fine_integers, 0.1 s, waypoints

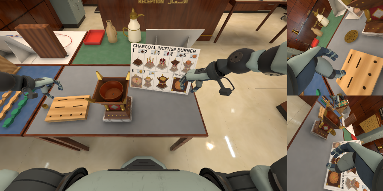R 428 -191 269, -1 -1 -100, 50 86 -1, 26, tips 13 20 104, 20 58 105, 6 58 105, -8 34 55. L 462 450 192, -3 1 -100, -96 28 3, 44, tips 12 -12 105, 20 -68 106, 6 -68 106, -8 -34 55. Base. Head 0 55. Camera 125 2 657, 57 0 -82, 0 -100 0
42789,-19082,26941,-8189,-30303,156,2586,1251,1978,10419,2028,5813,10523,551,5834,10516,-834,3359,5535,46233,44998,19169,18755,-24938,-393,4365,1247,-1164,10458,1997,-6785,10570,557,-6793,10560,-825,-3366,5515,0,0,0,20,9658

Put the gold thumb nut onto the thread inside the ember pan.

42761,-19112,26939,-7994,-30333,122,2602,1241,1985,10419,2025,5789,10524,546,5817,10516,-833,3368,5500,47003,53627,16213,20484,-23745,-153,4624,1256,-1010,10455,1995,-6906,10568,554,-6906,10554,-827,-3365,5525,-1,-33,1,-2,9654
